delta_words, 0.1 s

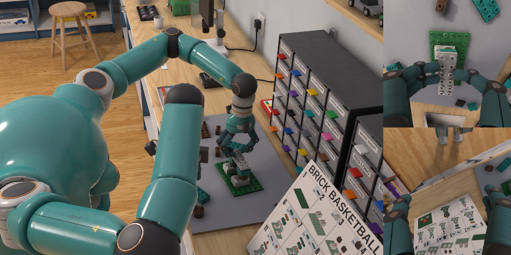R -16 678 729, 0 100 1, 18 -1 98, 126, tips 0 -75 146, 12 74 147, -12 74 147. L 133 866 1119, -3 100 -1, 94 3 33, 19, tips 0 18 130, 12 -18 131, -12 -18 131. Base. Camera 955, 0 57 82, 100 1 0

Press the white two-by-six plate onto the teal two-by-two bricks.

R right 0 L right 3 down 1 near 10 tipright 1 close 2t500502500i500504500m500504500 B500500500
